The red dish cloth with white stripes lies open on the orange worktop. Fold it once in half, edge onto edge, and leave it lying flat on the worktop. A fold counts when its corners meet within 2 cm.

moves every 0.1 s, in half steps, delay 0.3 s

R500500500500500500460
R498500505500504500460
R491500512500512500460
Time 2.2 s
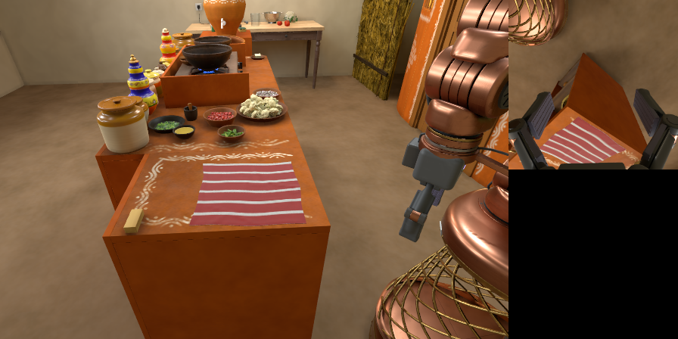C533 R567582340500600500433500426096e617500365

R483502519500522500460
R478502523500528500460
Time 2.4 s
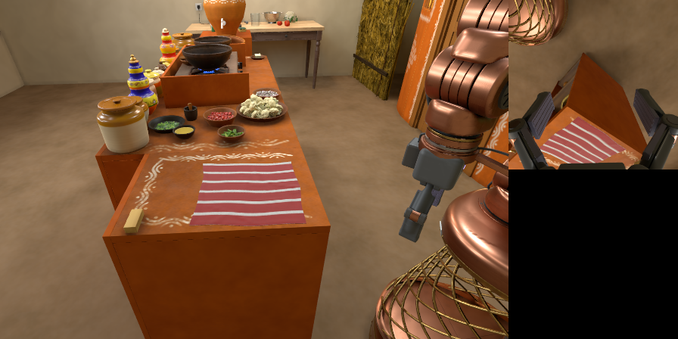C533 R567582340500600500432500426092e617500365

R474502528498532501460
R473502531499534503463
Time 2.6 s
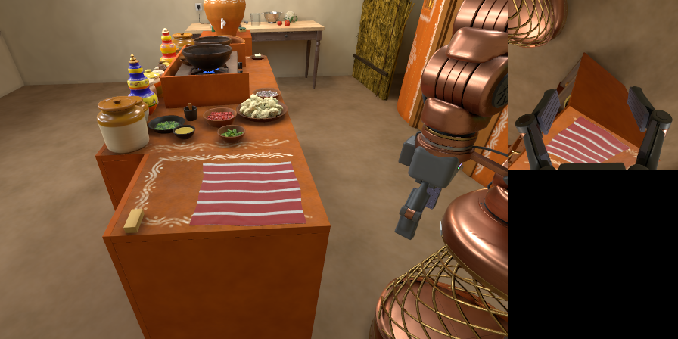C533 R565582342500600500427500432076e616500366

R472504533499536503500
R471506532499538503500
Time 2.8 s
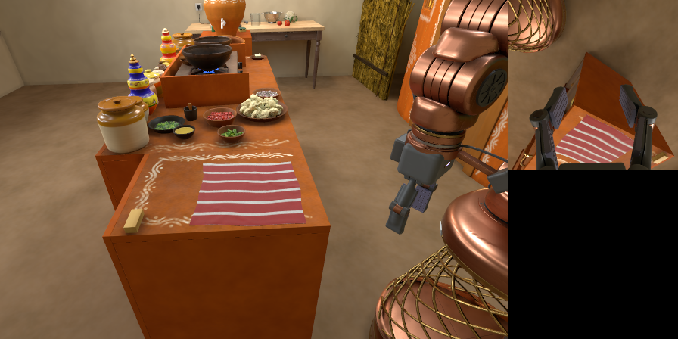C533 R562582344500600500420500441058e614500367

R472508533499538503500
R474508535499536503500
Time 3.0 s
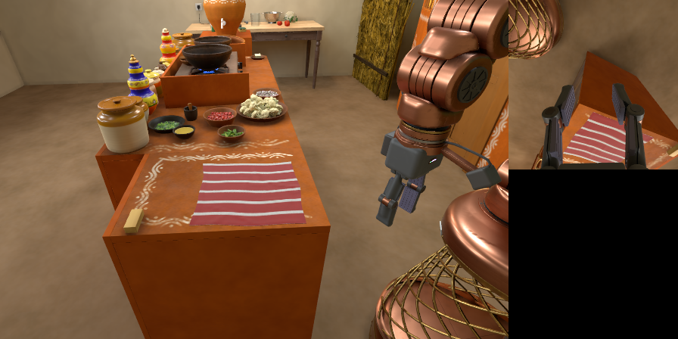C533 R559583348499600499412499452039e612501369

R475510537499536503500
R474512535499536503500
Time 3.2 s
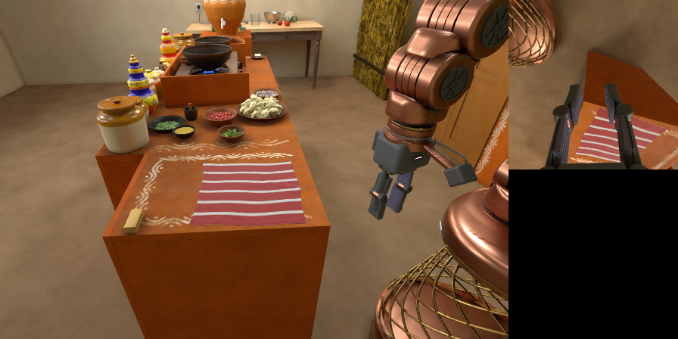C533 R556584351498600499406498465030e610502371

R474512535497536503500
R475514537497536503500
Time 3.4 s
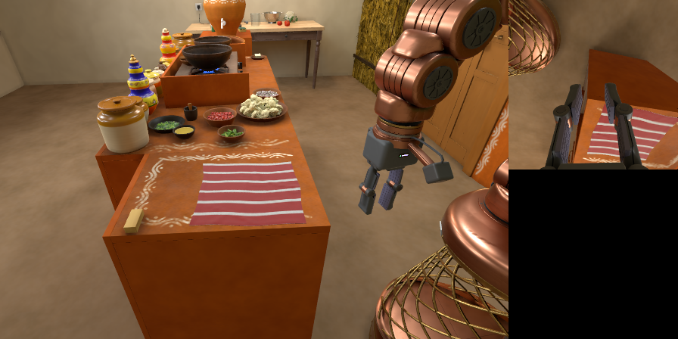C533 R553585355498600499403497477030e609502372

R475516538495536504500
R475516538496536506500
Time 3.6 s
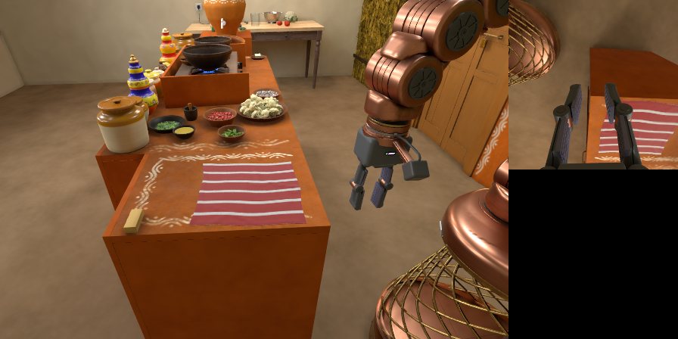C533 R551586359496600498401496491030e607503374

R478516540496536506500
R480520539495536504500
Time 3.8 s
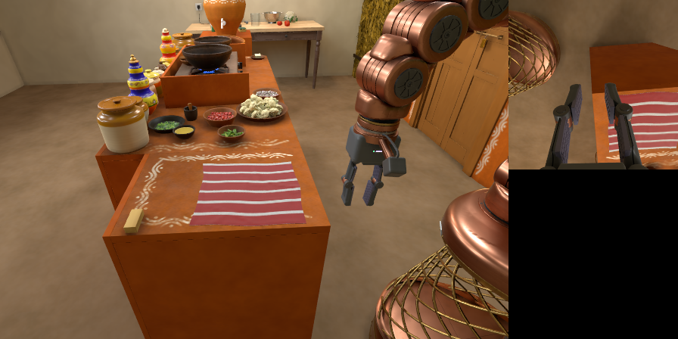C533 R548588363495600497400495504030e605504377

R478522540495536504500
R480520539495536504500
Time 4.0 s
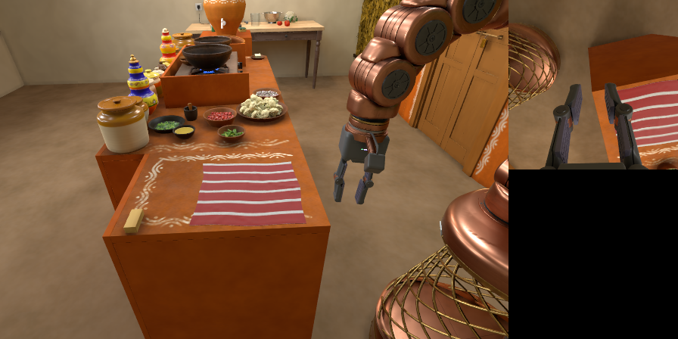C533 R545589367493600496402493517030e604504379

R480520539493536505500
R481522541494536506500
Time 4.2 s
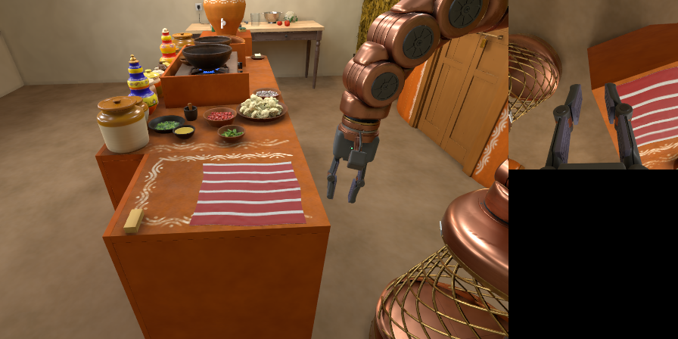C533 R543592371491599495405493531030e603506382

R481524541492536507500
R483526542491536505500
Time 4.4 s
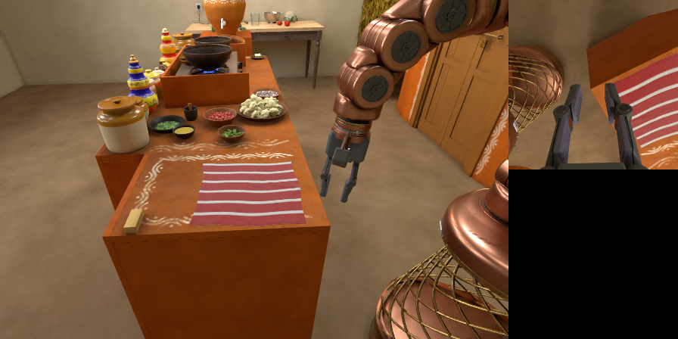C533 R541594375489599494410493543030e602507384

R481526543491534505500
R483528542491534505500
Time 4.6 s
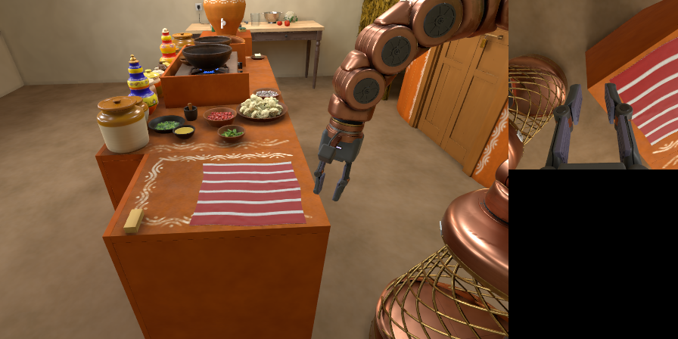C533 R539596380486599493417492555030e601508387

R485528541489534506500
R484528544489534506500e493512541
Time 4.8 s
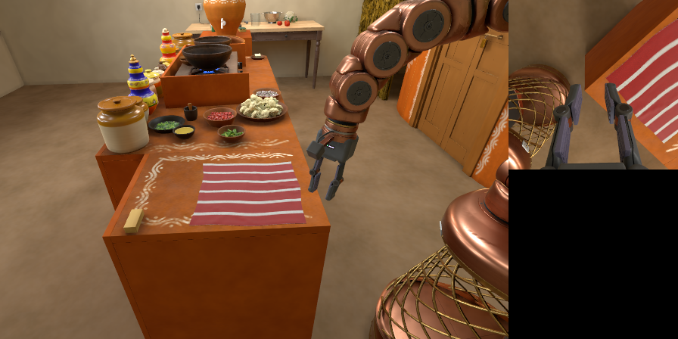C533 R537599384483598492425493565030e600509391

R487528541489532506500e493512541
R488528538491530505500
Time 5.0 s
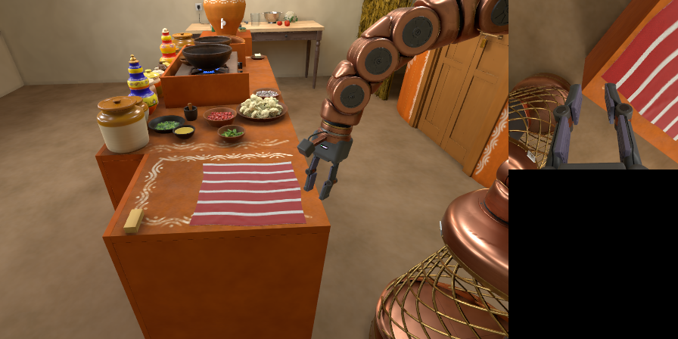C533 R535603389480598490434494575030e599510394

R492524531492526503500
R492516524493520505500
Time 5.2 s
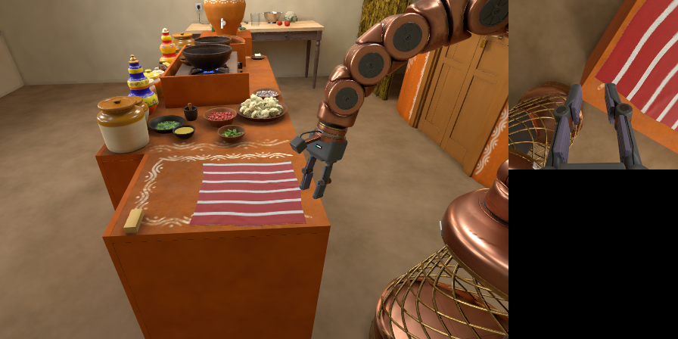C533 R533606393477597488443497582030e598512399

R495508515495512504500
R498502507
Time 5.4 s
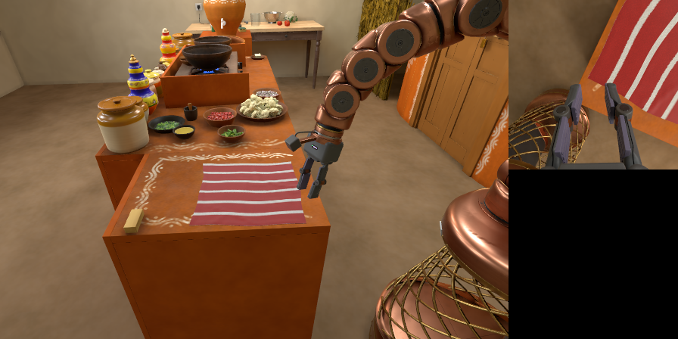C533 R532609396476596488452499588030e597513402

hold
hold
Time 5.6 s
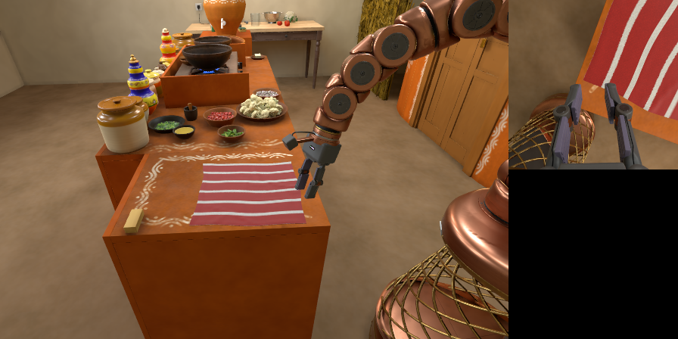C533 R532610398473595487456500590030e597514404

R502502499
R506518494
R510536486
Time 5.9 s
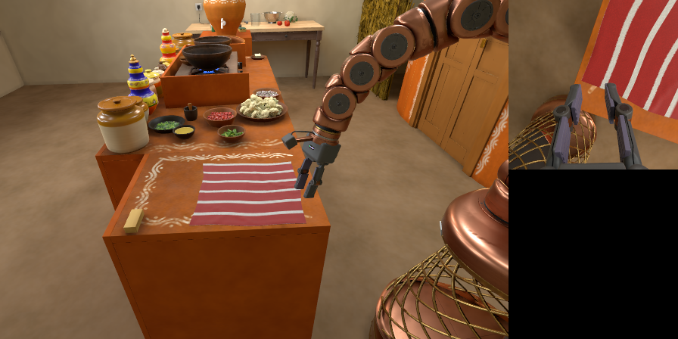C533 R532610399473595487457500590030e597514404

R508552480
R500560483
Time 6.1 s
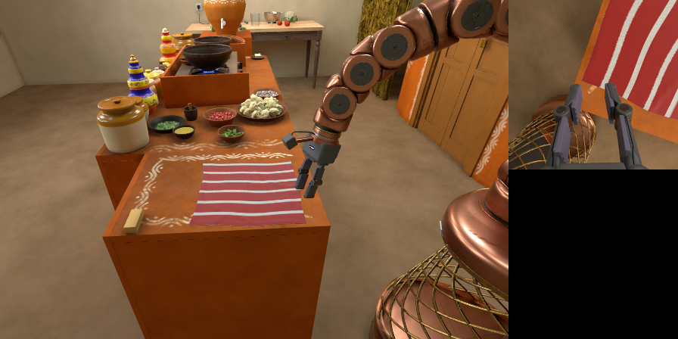C533 R532611398473595487457500590030e597515403

R493560486
R486554490
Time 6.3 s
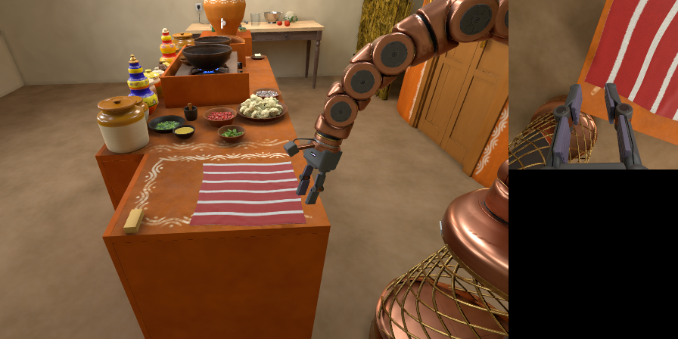C533 R533616396473595487457500590030e595517402

R490542495
R497530499
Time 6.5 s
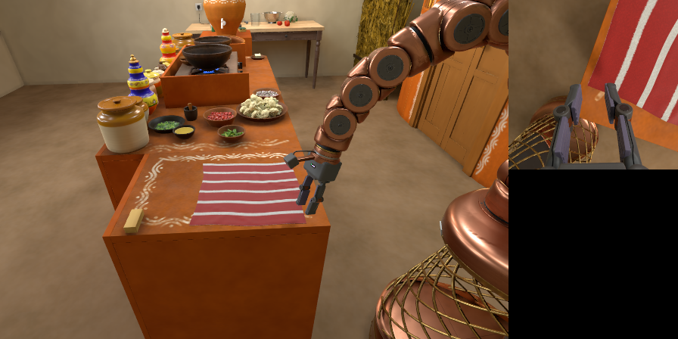C533 R532623394474596487456500590030e592521401

R500514500
hold
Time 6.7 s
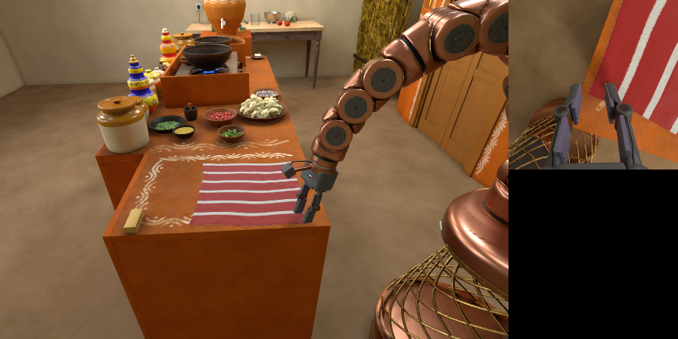C533 R531628394474596487456500590030e589524401

hold
R499504503500500500491
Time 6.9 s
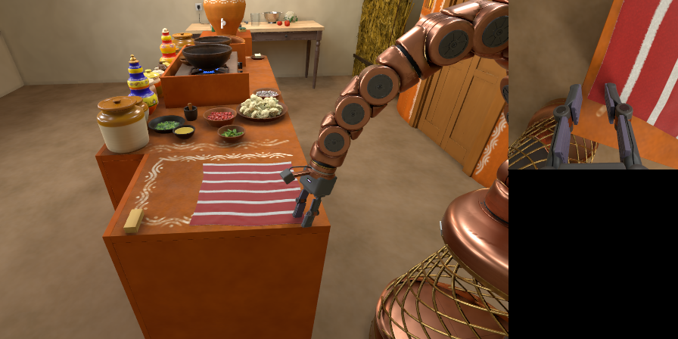C533 R531629394473596487456500590030e589525401

R497504503
R498504505
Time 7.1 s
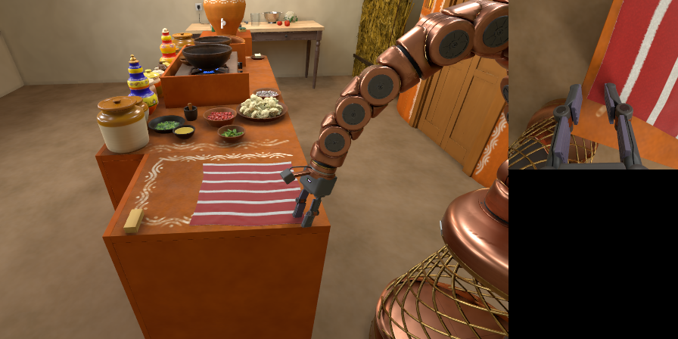C533 R531629394473595487456500590030e589525401

hold
hold
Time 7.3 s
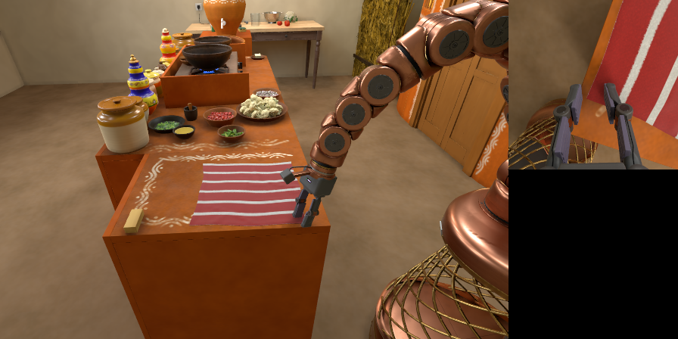C533 R531629394473596487456500590026e589525401

R499506503500500500492
R498506505
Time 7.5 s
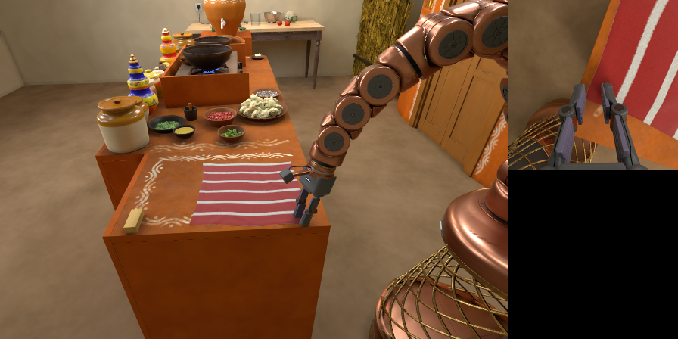C533 R530629394473596487456500590021e589525401

R498504505
R499504503
